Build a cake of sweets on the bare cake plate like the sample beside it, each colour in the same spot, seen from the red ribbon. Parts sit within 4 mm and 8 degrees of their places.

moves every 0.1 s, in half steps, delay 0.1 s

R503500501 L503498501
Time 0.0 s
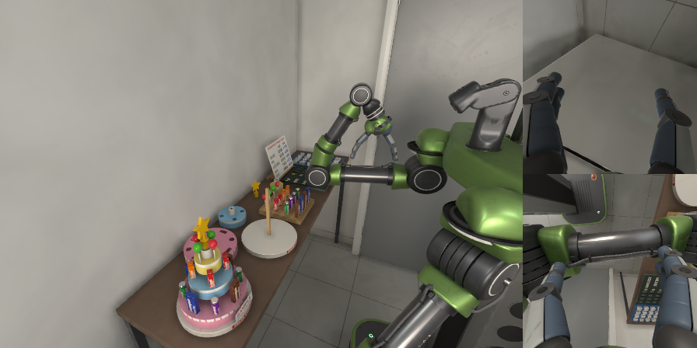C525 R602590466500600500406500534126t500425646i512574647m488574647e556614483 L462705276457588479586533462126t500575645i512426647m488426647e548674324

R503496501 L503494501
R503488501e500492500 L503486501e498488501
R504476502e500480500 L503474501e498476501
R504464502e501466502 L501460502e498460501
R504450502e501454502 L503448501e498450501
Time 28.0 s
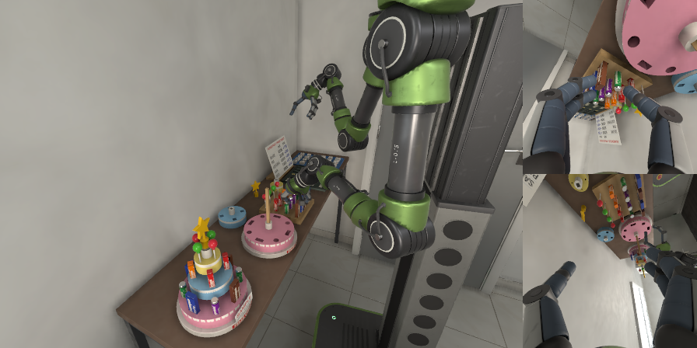C525 R546566555453579460565500424100t500441646i512558647m488558647e597587509 L530638470504587549400502506037t500528645i512473647m488473647e572593360

L517504564503552501500
L516508563503550501500
L515510556503544501500
L511514547503536501500
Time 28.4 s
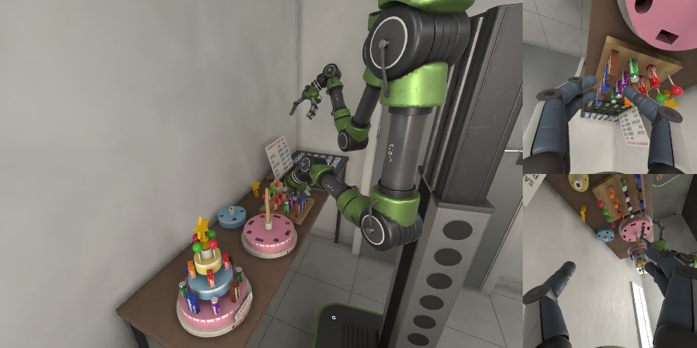C525 R546566555453579460565500424100t500441646i512558647m488558647e597587509 L534640481519587546407501536037t500528645i512473647m488473647e570594368

L508522533501526502500
L506526518501516502500
L504522507
hold
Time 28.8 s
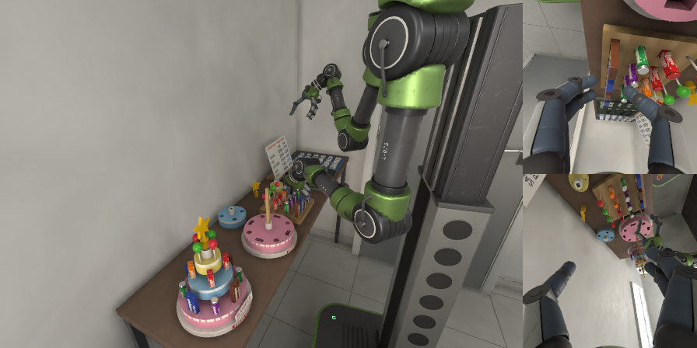C525 R546566555453579460565500424100t500441646i512558647m488558647e597587509 L535643485523587544411500546037t500528645i512473647m488473647e568594372

L502504499
hold
hold
L502514499500502500500t500496500i500505500m500505500
L500528500500506500500
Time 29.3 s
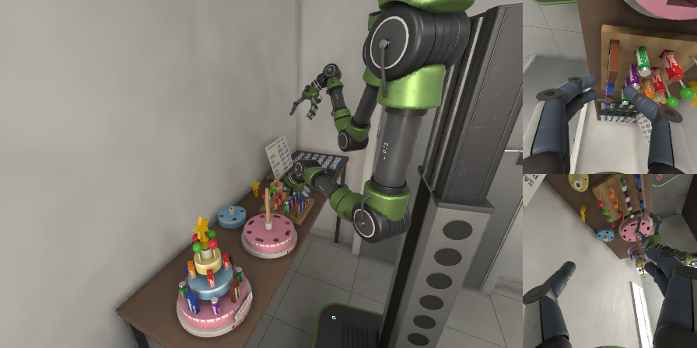C525 R546566554453579460565500424100t500441646i512558647m488558647e597587509 L535644486523587544412500547037t500528645i512473647m488473647e568594372

L500540500t500496500
L499540498502506499500i500502499
L499536498t500491497i500508498m500507498
L501530497t500498499i500503499m500502499
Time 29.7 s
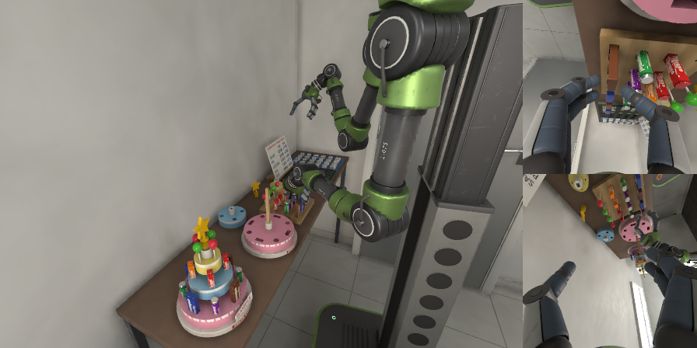C525 R546566555453579460565500424100t500441646i512558647m488558647e597587509 L535650486525587543413500549028t500523645i512478646m488478647e568594373

Lt500493498i500506499m500507498
Lt500504502i500496501m500497501
L501502497i500496501
hold
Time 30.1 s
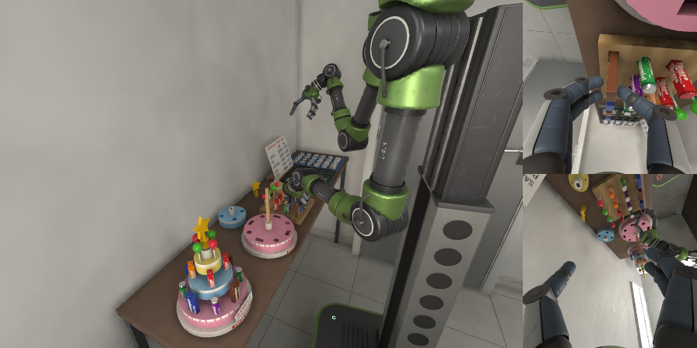C525 R546566555453579460565500424100t500441646i512558647m488558647e597587509 L535653486525586544413500550021t500520644i512482646m488482646e568594373

Lt500502501
hold
Lt500496500i500503500m500504500
L499498498t500495500i500504500
L497498499t500495500m500504500
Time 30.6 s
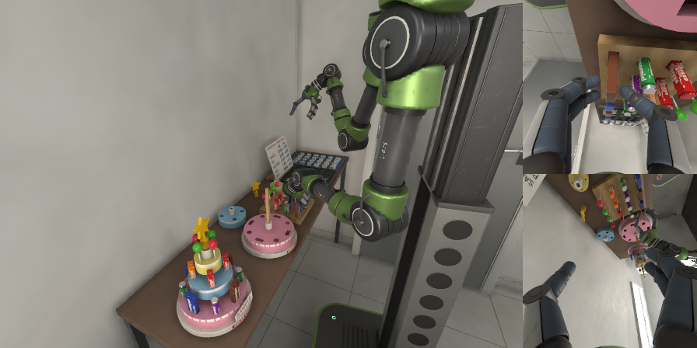C525 R546566555453579460565500424100t500441646i512558647m488558647e597587509 L535653486525586544413500550024t500521646i512480646m488480646e568594373

Lt500495500i500504500m500504500
Lt500495500i500504500m500504500
L499498498t500495500i500504500m500504500
Lt500495500i500504500m500505500
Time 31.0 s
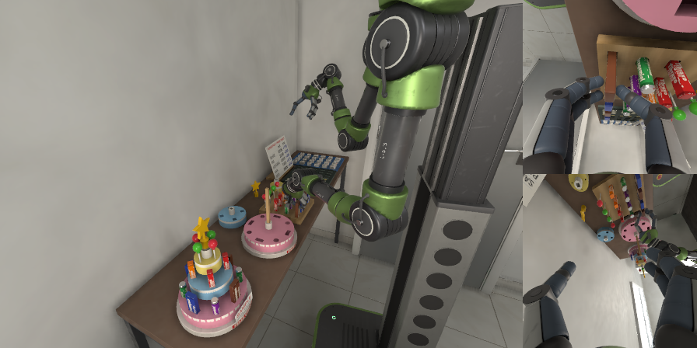C525 R546566555453579460565500424100t500441646i512558647m488558647e597587509 L534653486525586544413500550013t500515646i512484646m488485646e568594373

Lt500499500i500504500m500505500
L501496497t500496498i500502499m500502499
L501482497t500493496i500504498m500504498
L501466497t500489495i500506497m500506497
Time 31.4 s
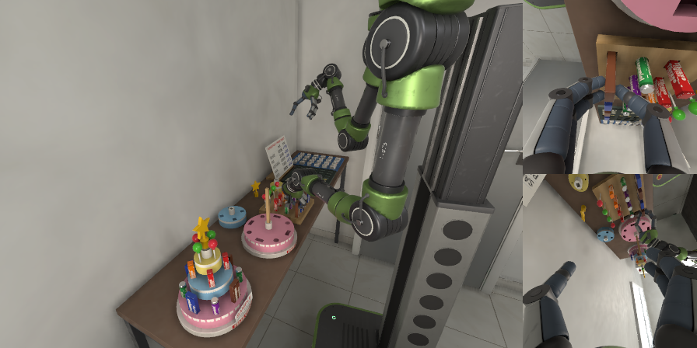C525 R546566554453579460565500424100t500441646i512558647m488558647e597587509 L534653486525586544413500550011t500514646i512486647m488487647e568594373

L501454497
L500450496500496500500i500507498m500507497
L494454494500488500500
L490462492500478500500
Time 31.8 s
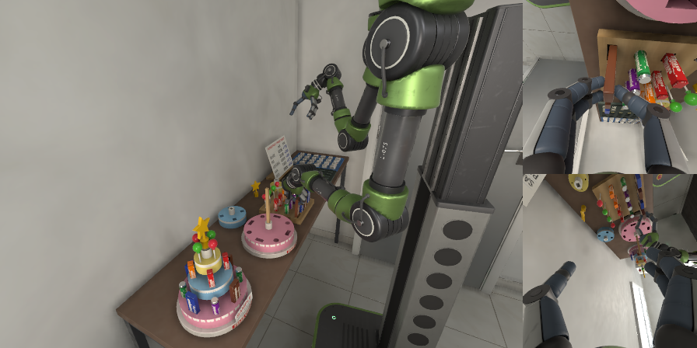C525 R546566555453579460565500424100t500441646i512558647m488558647e597587509 L534646486525586544413500549009t500513645i512486646m488486646e568594373

L486472488500466500500
L480480486500458500500
L477482485500452500500
L476486484500450500500
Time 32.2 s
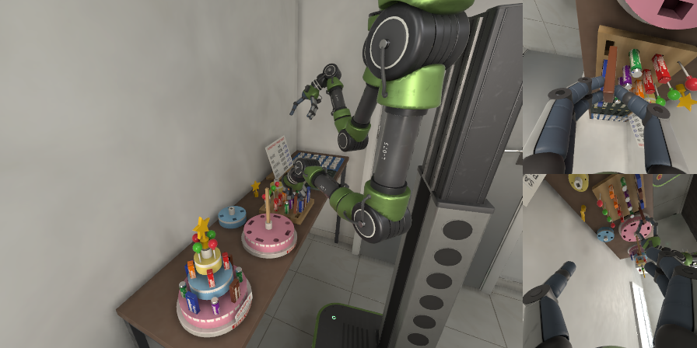C525 R546566555453579460565500424100t500441646i512558647m488558647e597587509 L531642484517586547406500533009t500513645i512486646m488486646e569594371

L477486485500450500500
L477486485501450502500
L476486487501450502500
L476486487501448502500
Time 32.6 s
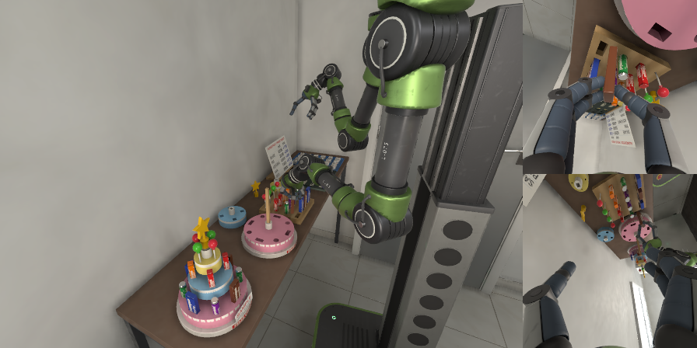C525 R546566555453579460565500424100t500441646i512558647m488558647e597587509 L527640482504586550400501507009t500513645i512486646m488486646e569594371

L477486485500448500500
L477488485500450500500
L477488485500450500500
L478488487498450501500
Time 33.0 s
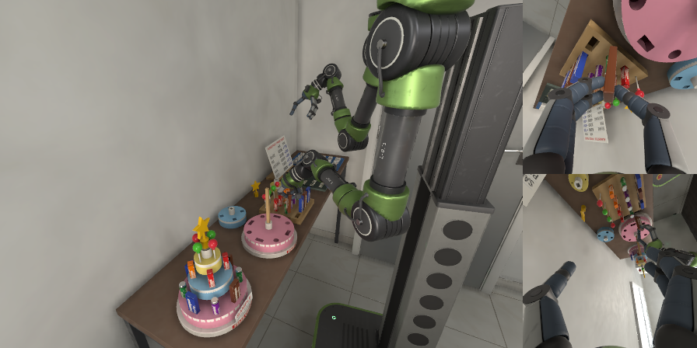C525 R546566555453579460565500424100t500441646i512558647m488558647e597587509 L523638481490586550402501479009t500513645i512486646m488486646e568594373

L478488487498450501500
L478488487500450500500
L477488485500450500500
L477488485500448500500t500492497i500508497
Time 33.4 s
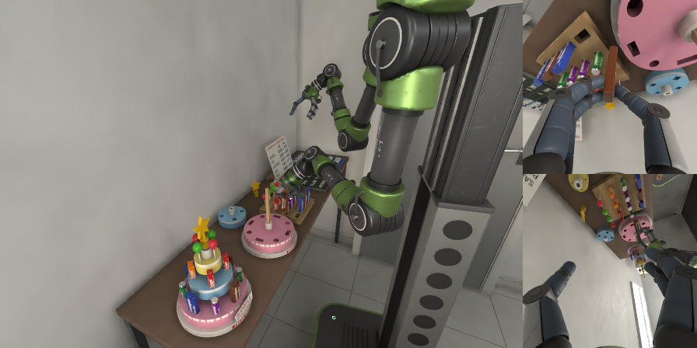C525 R546566555453579460565500424100t500441646i512558647m488558647e597587509 L519637479477586545411500454009t500513645i512486646m488486646e567593378

L477488485500448500500
L477486488500450500500
L476488487500450500500
L477490488500452500500
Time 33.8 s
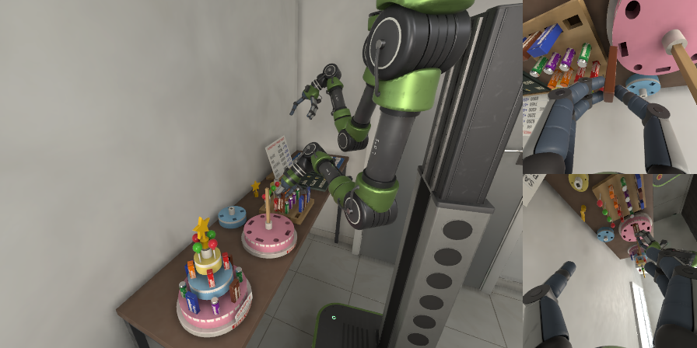C525 R546566555453579460565500424100t500441646i512558647m488558647e597587509 L514635477465586536430501429009t500513645i512486646m488486646e565593385

L478498487498456501500
L482504490498464501500
L488514491500474500500
L493522492
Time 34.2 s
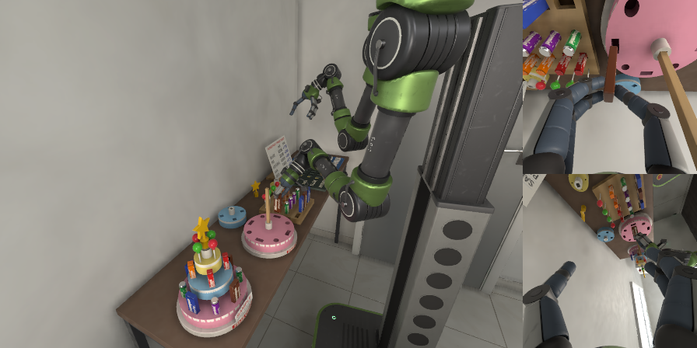C525 R546566555453579460565500424100t500441646i512558647m488558647e597587509 L511635475458586528445500417009t500513645i512486646m488486646e564592391

L497520495
L501512497500498500500
hold
hold
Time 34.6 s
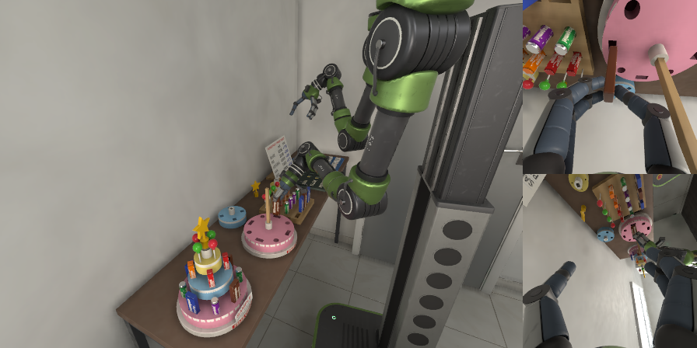C525 R546566554453579460565500424100t500441646i512558647m488558647e597587509 L511638475457586526449500414009t500513645i512486646m488486646e564592391

hold
L501502497502498496500
L500504496504496495500
L500510496506496494500
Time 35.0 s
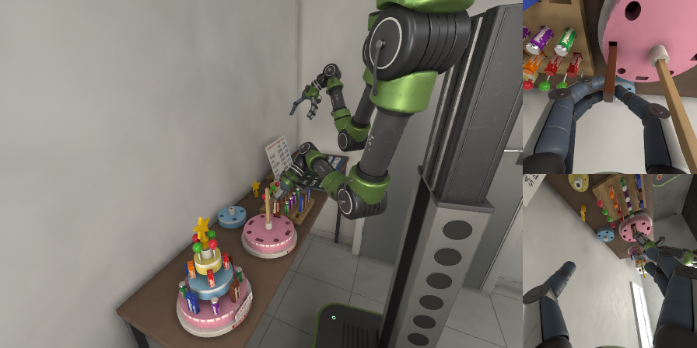C525 R546566555453579460565500424100t500441646i512558647m488558647e597587509 L511638475458587526449501414009t500513645i512486646m488486646e564592391

L501514495
L501518495503498498500
L502522496
L501526497
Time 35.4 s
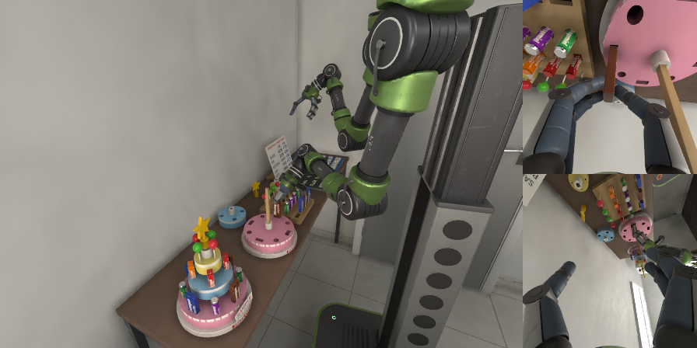C525 R546566554453579460565500424100t500441646i512558647m488558647e597587509 L511641474459587527451504413009t500513645i512486646m488486646e564592391

L501532497
L501534497
L501534497
L501524497
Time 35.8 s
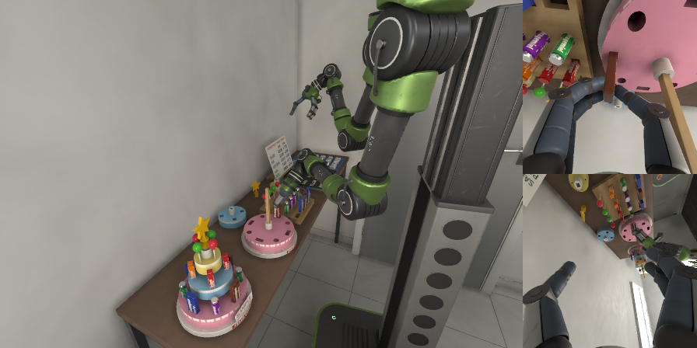C525 R546566555453579460565500424100t500441646i512558647m488558647e597587509 L511647474459587527451504413009t500513645i512486646m488486646e564592391

hold
hold
hold
hold
Lt500496499i500504499m500504499
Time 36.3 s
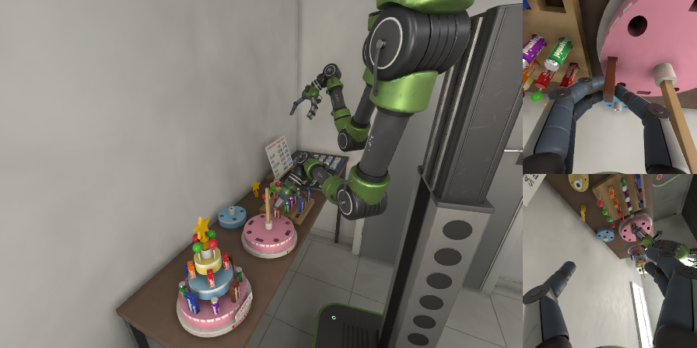C525 R546566555453579460565500424100t500441646i512558647m488558647e597587509 L511648474459587527451504413009t500513645i512486646m488486646e564592391

L501496497t500501500i500501500m500501500
Lt500501500i500498500m500498500
L501492497t500502500i500497500m500497500
L501480497t500503500i500496500m500496500
